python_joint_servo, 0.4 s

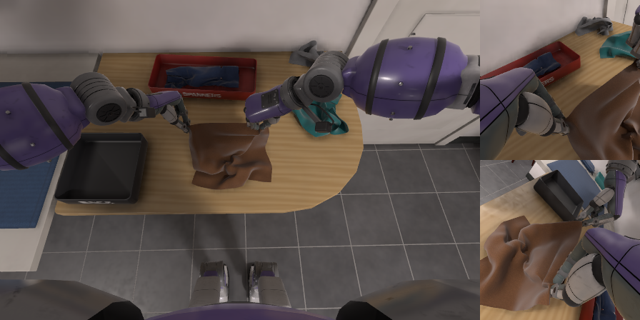R joints 80 42 -100 101 81 -32 -41, 412 -49 128, 20 0 -98, -3 100 0, 0, tips 15 39 124, 17 53 124, 6 45 63, -10 43 56. L joints 50 56 -67 107 53 -40 42, 411 138 126, -18 -32 -93, -95 29 9, 0, tips 14 -42 126, 16 -52 126, 6 -45 62, -10 -43 56. Torso joints 517. Base. Head 0 66. Camera 90 0 639, 41 0 -91, 0 -100 0
right.servo_j([1.392, 0.736, -1.753, 1.758, 1.421, -0.556, -0.712])
right.gripper.move(0.000)
right.move_thumb(0.015, 0.039, 0.124)
right.move_index(0.017, 0.053, 0.124)
right.move_middle(0.006, 0.045, 0.063)
right.move_ring(-0.010, 0.043, 0.056)
left.servo_j([0.867, 0.982, -1.167, 1.876, 0.920, -0.695, 0.734])
left.gripper.move(0.000)
left.move_thumb(0.014, -0.042, 0.126)
left.move_index(0.016, -0.052, 0.126)
left.move_middle(0.006, -0.045, 0.062)
left.move_ring(-0.010, -0.043, 0.056)
torso.move(0.517)
base.move(0.000, 0.000, 0.000)
head.move(-0.001, 1.153)

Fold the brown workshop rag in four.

right.servo_j([1.334, 0.661, -1.733, 1.580, 1.500, -0.512, -0.861])
right.move_thumb(0.016, 0.053, 0.118)
right.move_index(0.020, 0.040, 0.119)
right.move_middle(0.006, 0.044, 0.063)
left.servo_j([0.879, 0.865, -1.171, 1.718, 0.849, -0.724, 0.753])
left.move_thumb(0.017, -0.064, 0.118)
left.move_index(0.020, -0.032, 0.117)
left.move_middle(0.006, -0.045, 0.063)
head.move(-0.001, 1.150)
